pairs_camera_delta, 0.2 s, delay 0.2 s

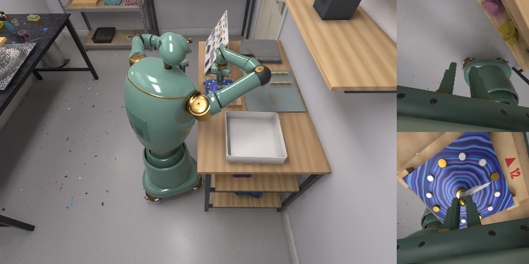R 135 -310 1314, 1 58 82, 95 25 -19, 12. L -116 -437 1522, 1 59 81, 57 67 -49, 25. Base. Camera 1797, -2 -58 -82

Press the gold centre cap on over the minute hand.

R: position x=+1 y=+5 z=+6 grip=-12 | L: position x=+0 y=+0 z=+0
